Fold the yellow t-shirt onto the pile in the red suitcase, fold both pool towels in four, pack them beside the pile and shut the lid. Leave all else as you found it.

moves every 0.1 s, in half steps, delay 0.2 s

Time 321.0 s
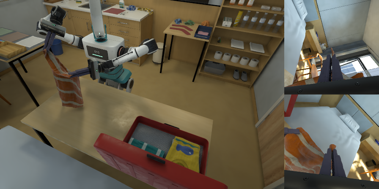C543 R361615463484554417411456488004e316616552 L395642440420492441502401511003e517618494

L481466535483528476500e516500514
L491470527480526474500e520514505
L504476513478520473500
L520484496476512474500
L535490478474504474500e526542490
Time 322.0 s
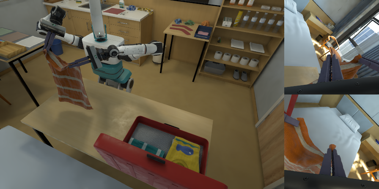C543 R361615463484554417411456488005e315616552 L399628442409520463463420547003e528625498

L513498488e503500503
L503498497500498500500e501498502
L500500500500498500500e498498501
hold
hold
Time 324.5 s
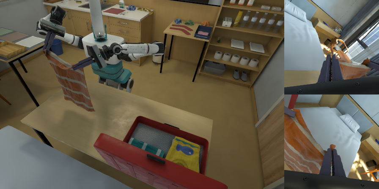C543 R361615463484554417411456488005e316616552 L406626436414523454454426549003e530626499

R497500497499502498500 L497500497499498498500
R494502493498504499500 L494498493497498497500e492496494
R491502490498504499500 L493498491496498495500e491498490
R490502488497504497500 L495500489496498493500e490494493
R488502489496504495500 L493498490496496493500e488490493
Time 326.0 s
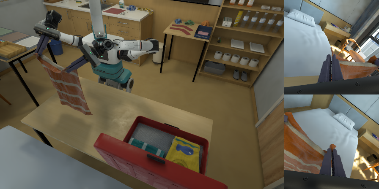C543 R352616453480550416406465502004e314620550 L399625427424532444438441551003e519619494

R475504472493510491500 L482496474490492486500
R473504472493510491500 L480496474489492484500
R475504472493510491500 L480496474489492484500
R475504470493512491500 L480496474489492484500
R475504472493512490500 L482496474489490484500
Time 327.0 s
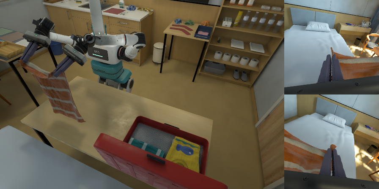C543 R339619439472545415404482523004e315625544 L389623414443539428418470549004e496608491

R478502479494510493500 L486496479492494488500
R482502480496508493500 L488496480493492490500
R482502482496508495500e507500494 L489496482493494490500
R483502484496506495500e503500497 L491496484493494490500
R485502485496506495500e503502495 L492498486493494491500
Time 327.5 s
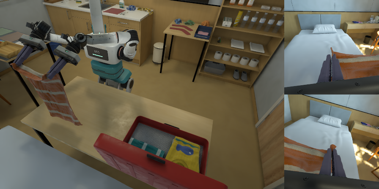C543 R334620432467542415406491532004e316627542 L385622408452539421412484546004e485604491

R485504485496506495500e503504495 L492498488494496493500
R486504487497506497500 L495498489496496493500
R487502491497506497500 L495498489496496493500
R488500493497504497500 L495498491496496495500
R490500493497504497500 L495498491496496495500
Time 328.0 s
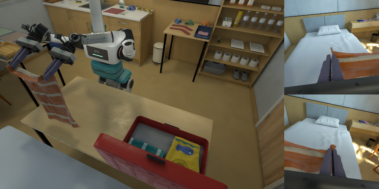C543 R330621427465541416407497537005e317628540 L382622404459538417410494542004e477603491

R492500492 L497498490496496495500
L500498494497498497500
R496500499500502500500
hold
hold
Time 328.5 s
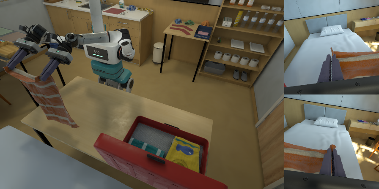C543 R328621425464540416408500539005e318628539 L380621402463537415408500540004e473603491

hold
R499500502
hold
hold
hold
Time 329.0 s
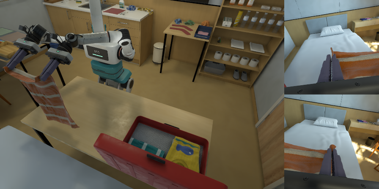C543 R328621425464540416408500540005e318628539 L380621402463537415408500540004e473603491

hold
hold
hold
hold
B495500500
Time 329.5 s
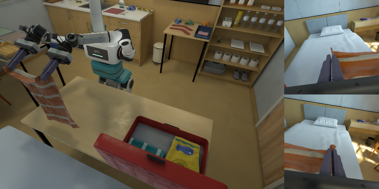C543 R328621425464540416408500540005e318628539 L380621402463537415408500540004e473603491

B483500500
B469500500
B461500499
B464500499
B477500500
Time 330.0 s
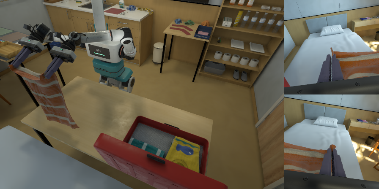C543 R331621433464540416408500540005e321628545 L384621410463537415408500540004e476603498

hold
hold
hold
hold
hold
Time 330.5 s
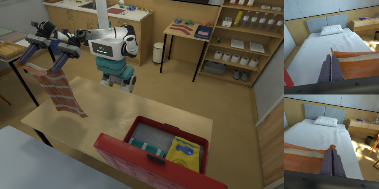C543 R334621440463541416408500540005e325628555 L387621418463537415408500540004e480603507

hold
hold
R500500500500500500500 L500500500
hold
hold
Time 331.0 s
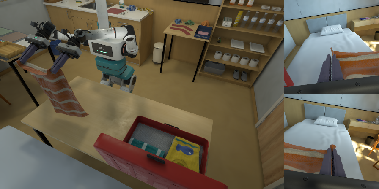C543 R334621441463540416408500540005e325628555 L387621418463537415408500540004e480603507

hold
hold
hold
hold
hold
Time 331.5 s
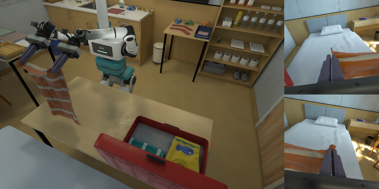C543 R334621440464540416408500540005e325628555 L387621418463537415408500540004e479603507

hold
hold
hold
hold
hold
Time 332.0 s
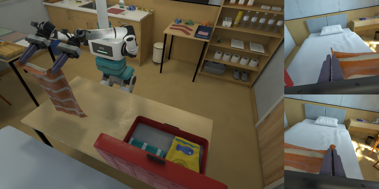C543 R334621441464540416408500540005e325628555 L387621418463537415408500540004e479603507

hold
hold
hold
hold
hold
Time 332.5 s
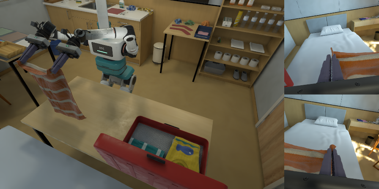C543 R334621441464540416408500540005e325628555 L387621418463537415408500540004e479603507

hold
hold
hold
hold
hold
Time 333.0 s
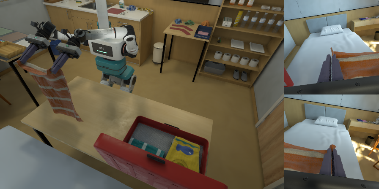C543 R334621441464540416408500540005e325628555 L387621418463537415408500540004e479603507

hold
hold
hold
hold
hold
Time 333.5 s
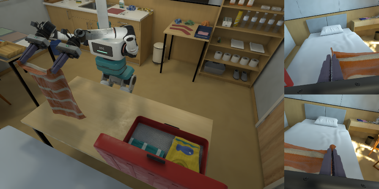C543 R334621441464540416408500540005e325628555 L387621418463537415408500540004e479603507

hold
hold
hold
hold
hold
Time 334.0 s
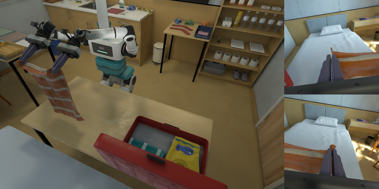C543 R334621441464540416408500540005e325628555 L387621418463537415408500540004e479603507

hold
hold
hold
hold
hold
